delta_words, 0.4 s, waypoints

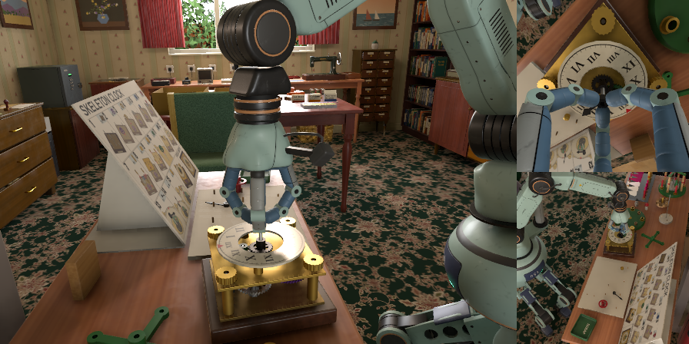R -3 241 461, 0 100 -1, -88 -1 -47, 10, tips 0 -13 132, 11 6 132, -11 6 132. Base. Camera 360, -1 33 94, 100 2 0

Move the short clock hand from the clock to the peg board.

R left 40 up 19 away 132 cw 6 close 10t500503498i496497497m505497496
